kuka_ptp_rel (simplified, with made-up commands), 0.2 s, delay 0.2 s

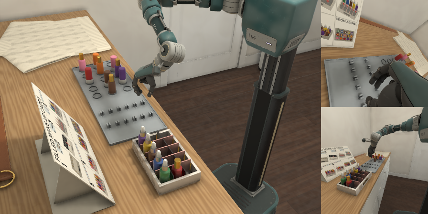R joints 90 48 -110 118 55 -100 136, 483 -213 165, 0 -1 -100, 46 -89 0, 26, tips 15 27 124, 24 67 125, 6 67 125, -10 40 66, -21 39 59. Torso joints 815. Base. Camera 1141 661 913, -52 -61 -60, -77 64 2

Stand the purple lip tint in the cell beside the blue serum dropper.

PTP_REL {A1 1.01, A2 8.91, A3 -1.45, A4 2.02, A5 -3.35, A6 3.29, A7 -5.58}
GRIP(26.0)
